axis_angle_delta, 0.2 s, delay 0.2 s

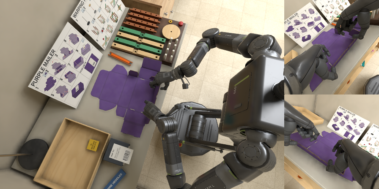R 414 -27 104, 17 32 -93, 95 20 24, 18, tips 17 24 106, 17 70 108, 6 44 74, -10 40 66, -21 39 59. L 403 94 89, -2 -20 -98, -90 43 -7, 27, tips 16 -17 106, 16 -76 108, 6 -43 74, -10 -40 66, -21 -39 60. Base. Camera 400 316 999, 9 -30 -95, -95 -30 0

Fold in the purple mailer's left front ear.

right position: -1.4 1.6 -3.6; rotation: 0.31 0.92 -0.23 7.9; gripper: 1.8; thumb: 0.0 0.0 0.0; index: -0.1 0.0 0.0; middle: 0.0 0.0 0.0; ring: 0.0 0.0 0.0; little: 0.0 0.0 0.0
left position: 0.8 4.0 0.3; rotation: 0.22 -0.69 -0.69 15.5; thumb: 0.0 0.0 0.0; index: 0.0 0.0 0.0; middle: 0.0 0.0 0.0; ring: 0.0 0.0 0.0; little: 0.1 0.0 0.0
base: 0.0 0.0 0.0
